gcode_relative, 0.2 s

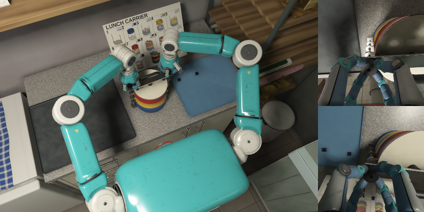R 483 -161 208, 0 0 -100, 57 82 0, 20, tips 0 -16 122, 16 0 122, 0 17 122, -17 0 122. L 477 30 208, -1 0 -100, 68 -73 0, 19, tips 0 15 121, 20 0 122, 0 -18 122, -13 0 121. Base. Camera -93 126 1156, 40 -17 -90, -38 -93 0

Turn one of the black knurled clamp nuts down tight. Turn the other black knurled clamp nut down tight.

T1 G91 G1 X-0.4 Y0.2 Z0.0 A0.2 B0.0 C-25.6 S5.2
T2 G91 G1 X-0.9 Y-0.4 Z-0.1 A0.0 B0.1 C-25.4 S4.1
